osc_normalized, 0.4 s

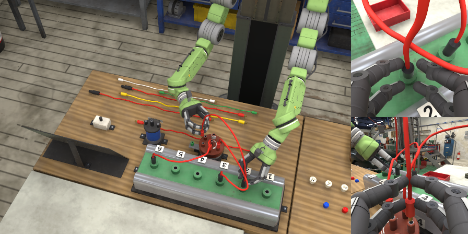R 632 -131 984, 77 64 0, 64 -77 1, 1, tips 19 -8 144, 18 9 145, -18 12 145, -18 -11 145. L 784 79 953, 62 -35 -70, -51 -86 -2, 16, tips 18 17 146, 18 -16 146, -18 -14 146, -18 13 145. Base. Camera 1533 68 2252, -58 -20 -79, -29 96 -2

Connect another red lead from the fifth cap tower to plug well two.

[0.073, 0.061, -0.027, 0.000, 0.000, 0.000, 1.00, 0.000, 0.000, 0.000, 0.000, 0.000, 0.000, 0.000, 0.000, 0.000, 0.000, 0.000, 0.000, -0.024, 0.019, 0.021, 0.000, 0.000, 0.000, 0.60, 0.000, -0.016, -0.001, 0.000, 0.009, -0.003, 0.000, 0.000, 0.000, 0.000, 0.000, 0.000, 0.000, 0.000, 0.000]
